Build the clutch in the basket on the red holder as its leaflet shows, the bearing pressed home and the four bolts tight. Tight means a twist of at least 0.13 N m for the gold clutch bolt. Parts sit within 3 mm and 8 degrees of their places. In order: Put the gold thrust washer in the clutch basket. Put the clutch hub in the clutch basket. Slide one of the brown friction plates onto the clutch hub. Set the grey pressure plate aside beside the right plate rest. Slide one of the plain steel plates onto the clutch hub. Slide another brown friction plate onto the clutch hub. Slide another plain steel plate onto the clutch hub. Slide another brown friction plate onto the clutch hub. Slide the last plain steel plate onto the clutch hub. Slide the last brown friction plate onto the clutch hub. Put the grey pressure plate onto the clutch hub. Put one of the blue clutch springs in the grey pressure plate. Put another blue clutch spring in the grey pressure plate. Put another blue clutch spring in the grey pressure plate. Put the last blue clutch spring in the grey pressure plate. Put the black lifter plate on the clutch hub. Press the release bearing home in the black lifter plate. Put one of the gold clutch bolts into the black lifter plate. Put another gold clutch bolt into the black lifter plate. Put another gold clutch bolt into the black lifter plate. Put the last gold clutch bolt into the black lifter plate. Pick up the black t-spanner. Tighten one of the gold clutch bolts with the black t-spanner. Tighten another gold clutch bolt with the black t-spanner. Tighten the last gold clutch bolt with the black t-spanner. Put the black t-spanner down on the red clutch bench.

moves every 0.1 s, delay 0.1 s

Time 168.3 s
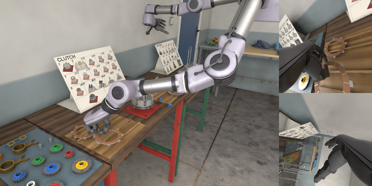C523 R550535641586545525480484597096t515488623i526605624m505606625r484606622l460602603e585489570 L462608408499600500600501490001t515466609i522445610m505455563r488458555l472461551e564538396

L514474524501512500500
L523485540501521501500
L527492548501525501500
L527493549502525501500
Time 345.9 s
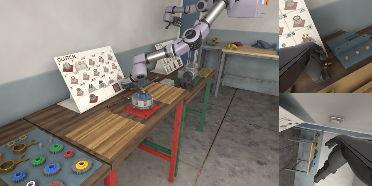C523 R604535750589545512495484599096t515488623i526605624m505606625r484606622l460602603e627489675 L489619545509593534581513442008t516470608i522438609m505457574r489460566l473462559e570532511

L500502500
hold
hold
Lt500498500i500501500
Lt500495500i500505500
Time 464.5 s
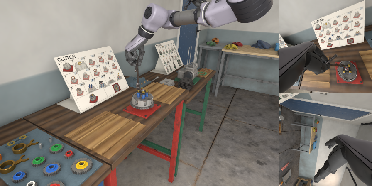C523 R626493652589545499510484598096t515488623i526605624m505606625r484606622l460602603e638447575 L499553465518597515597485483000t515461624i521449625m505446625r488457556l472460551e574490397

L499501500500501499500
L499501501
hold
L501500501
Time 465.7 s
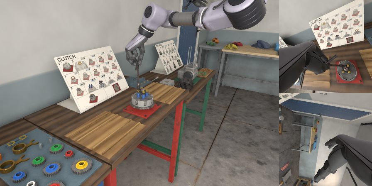C523 R626493652589545499509484598096t515488623i526605624m505606625r484606622l460602603e638447575 L500553469518598508597484483000t515461624i521449625m505446625r488457556l472460551e576495404

L502498518488500501500
L502498518488500501500
L502499518488500502500
L502500516488500502500
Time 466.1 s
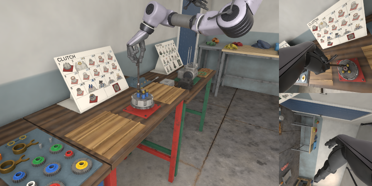C523 R626493652589545499509484598096t515488623i526605624m505606625r484606622l460602603e638447575 L501552476516598491598483486000t515461624i521449625m505446625r488457556l472460551e579504421

L502500514490500501500t503471486i499515493m500514492
L501499510493500500500
L500499506496500500500
hold
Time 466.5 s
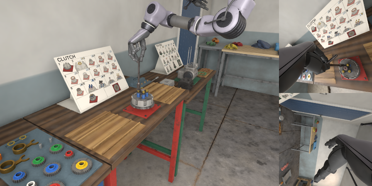C523 R626493653589545499509484598096t515488623i526605624m505606625r484606622l460602603e638447575 L501552481515597479598482489000t515461624i521449625m505446625r488457556l472460551e581508436

hold
hold
L500502500
L500503500t502478490i499511495m500511494
Lt501492497i500504498m500504498
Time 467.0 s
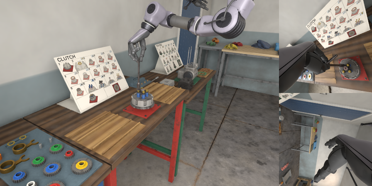C523 R626493652589545499509484598096t515488623i526605624m505606625r484606622l460602603e638447575 L501553481515596478598482489000t515461624i521449625m505446625r488457556l472460551e581508437

L500501500t500501500i500499500m500499500
hold
Lm500499500
Lt500500499i500499500
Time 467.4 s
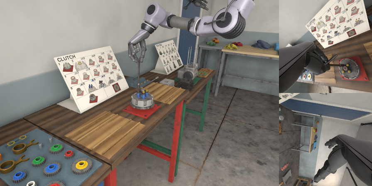C523 R626493652589545499510484598096t515488623i526605624m505606625r484606622l460602603e638447575 L501553481515596478598482489003t515464624i521447626m505444625r488457556l472460551e582508438

Lt500502500i500497500m500497500
Lt500506500i501491500m500493500r500501503l500501502
Lt500509500i501487499m500489500r500503506l501502505
Lt500506500i501491500m500494500r500503506l501502506
Lt500502500i500496500r500502506l500502505
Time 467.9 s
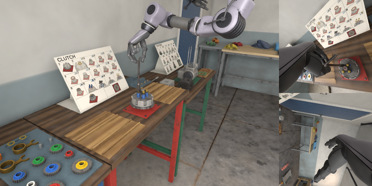C523 R626493652589545499510484598096t515488623i526605624m505606625r484606622l460602603e638447575 L501553481515596478598482489020t515470624i522437625m505436625r488459560l473461554e582508437

Lm500501500r500500505l500501504
Li500501500r500500503
Lr500500502
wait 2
L500490500
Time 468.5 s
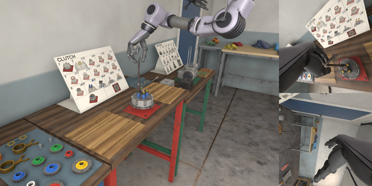C523 R626493652589545499510484598096t515488623i526605624m505606625r484606622l460602603e638447575 L501553481515596478598482489021t515471624i522436625m505436625r489460566l473463559e582508437

L501481499500500501500t500499500i500501500m500501500
L507484491506500505500t500495500i500504500m500504500
L515493483512500508500i500504500m500504500
L520501478514500509500t500496500i500505500m500504500
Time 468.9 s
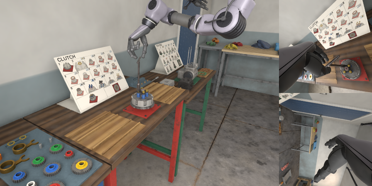C523 R626493653589545499510483598096t515488623i526605624m505606625r484606622l460602603e638447575 L502548480512598481598486488018t515470624i522437625m505437625r489460566l473463559e582508433

L517506482513500509500t500496500i500505500m500504500
L511511489509500506500t500496500i500505500m500504500
L505513495t500496500i500505500m500505500
L501509499t500496500i500505500m500505500
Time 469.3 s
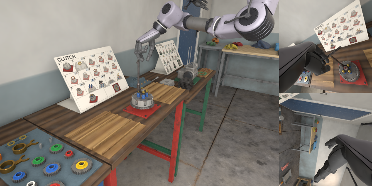C523 R626493652589545499510484598096t515488623i526605624m505606625r484606622l460602603e638447575 L509550473500600498599500487007t515464624i521443625m505442625r489460566l473463559e591505412

L500503500t500496500i500505500m500505500
Lt500496500m500504500
Lt500498499i500502499m500501499
Lt501487495i499508497m500506497r500500498l500500499
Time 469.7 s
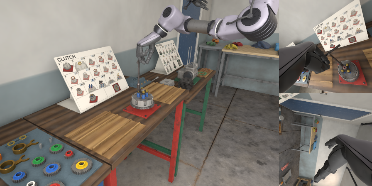C523 R626493652589545499510484598096t515488623i526605624m505606625r484606622l460602603e638447575 L509552473500600499599500487000t515460625i521448626m505448625r489460566l473463559e592505412

Lt503477490i499513495m500510495r500500497l500500498
Lt503477490i499513495m500510495r500500497l500500497
L495500497501501500500t502487495i499508497m500504498r500500497
L489500493t501497499i500504499m500500501r500500497l500500498
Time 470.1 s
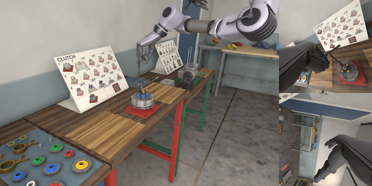C523 R626493652589545499509484598096t515488623i526605624m505606625r484606622l460602603e638447575 L509552473500600499599500487000t515456623i521449626m505452624r489460563l473463557e592505412

L481500493t500499500i500502499m500499501r500500497l500500498
L475500497t500499499r500500497l500500498
L472500507501501500500r500499498l500499499
L471500517r500499500
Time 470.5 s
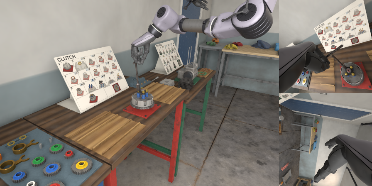C523 R626493652589545499509484598096t515488623i526605624m505606625r484606622l460602603e638447575 L501552471500600500599500486000t514459624i521450625m505451625r489460560l473463554e586503411

L480500528500501500500r500499501
L492499536i500499500m500501500
L508500535r500500501
L522500528l500500501
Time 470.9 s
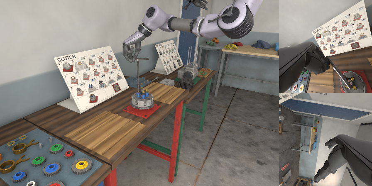C523 R626493652589545499509484598096t515488623i526605624m505606625r484606622l460602603e638447575 L493552482500600501599500485000t514460624i521451625m505451625r488459560l473462554e581506425

L532501516500501500500
L537501503
L533501485i500498500
L525501473500501500500i500498500
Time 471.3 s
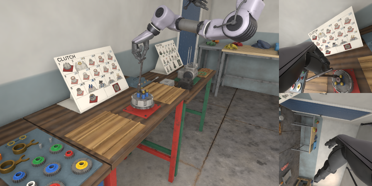C523 R626493653589545499510484598096t515488623i526605624m505606625r484606622l460602603e638447575 L505552489500600500599500484000t514460624i521451625m505451625r488459560l473462555e591510431

L509500466i500498500
L495500464
L480499471i500498500
L470500480500501500500t500496498i500498500
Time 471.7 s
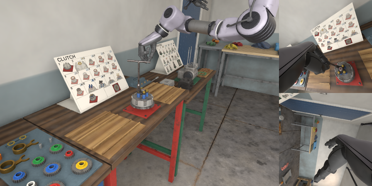C523 R626493652589545499510484598096t515488623i526605624m505606625r484606622l460602603e638447575 L510553476500600500599500483000t514460624i521451625m505451625r488459560l473462555e593506414

L464500495i500498500
L465500510i500498500
L475500525i500498500
L487500534500501500500i500498500
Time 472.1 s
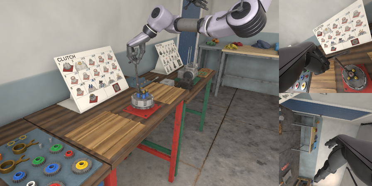C523 R626493652589545499509484598096t515488623i526605624m505606625r484606622l460602603e638447575 L496553473500600501598500482000t514461623i521451625m505452625r488459560l473462555e582503414

L502500536
L516499532
L529501521t500496499
L536501509500501500500t502490497i500501499m500503498
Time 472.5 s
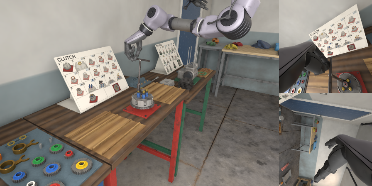C523 R626493652589545499509484598096t515488623i526605624m505606625r484606622l460602603e638447575 L496552487500600500598500481000t514461623i521451625m505451625r488459560l473462555e583507430

L535501492t503479492i499507496m500508495l500500499
L529501478t505470485i499513493m500512492r500499498l500499498
L516500468500501500500t505471486i499513493r500499497
L501500464l500499498
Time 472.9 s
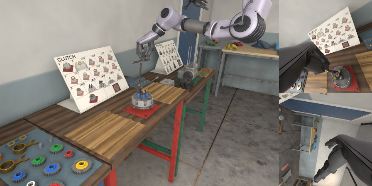C523 R626493653589545499510484598096t515488623i526605624m505606625r484606622l460602603e638447575 L510553485500600500598500480000t513458623i520452625m505452624r488459560l473461554e594510424

L485499467t505473488i499511494m500510494r500499498l500499498
L474500475t506471486i499512493m500511493r500499498
L467500490500501500500i499513493
L464500504500501500500l500500499
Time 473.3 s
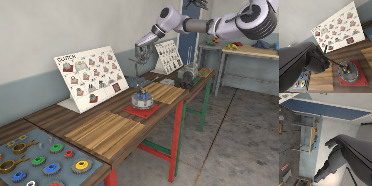C523 R626493652589545499510484598096t515488623i526605624m505606625r484606622l460602603e638447575 L505553472500600500598500479000t513457623i521451625m505452624r488457557l472460552e588503408

L471500520
L480500531
L496500536500501500500t504478489i499513494m500509494r500499499l500499499
L511500535t503487494i499508496m500505497r500499498l500499498
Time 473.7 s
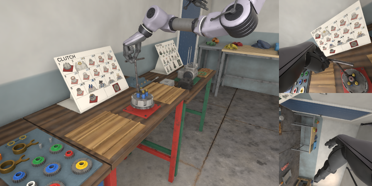C523 R626493652589545499509484598096t515488623i526605624m505606625r484606622l460602603e638447575 L493553478500600501598500478000t514455623i521450625m505452624r488457556l472460551e580504420

L525501526t501496498i500503499m500501500r500499498
L534500514t501501500i500501500m500499501r500500499l500499500
L535500497500501500500t501494498i500505499m500503499r500501503l500501503
L533501483t503483492i499511495m500508495r500502504
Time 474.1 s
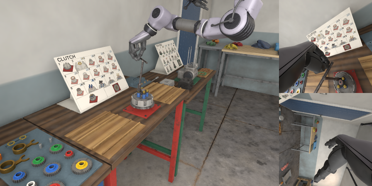C523 R626493653589545499509484598096t515488623i526605624m505606625r484606622l460602603e638447575 L502553489500600500597500477000t514457623i521448626m505450625r488456554l472459549e588509430

L521501472500501500500t504472486i499516492m500513492r500501503
L508501465i499516492r500500499
L492500465i499517493l500500499
L478500471i499516493
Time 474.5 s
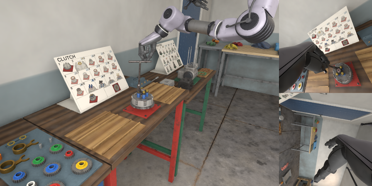C523 R626493653589545499510484598096t515488623i526605624m505606625r484606622l460602603e638447575 L511553479499600500597501476000t514454622i521448625m505451624r488458557l472460552e594507415

L468499484500501500500t504477488
L463500497t503485492i499511495m500507496r500499498l500499498
L468500514t502493497i500506498m500503499
L476500527500501500500t500502500i500501500m500499501r500499498l500499498
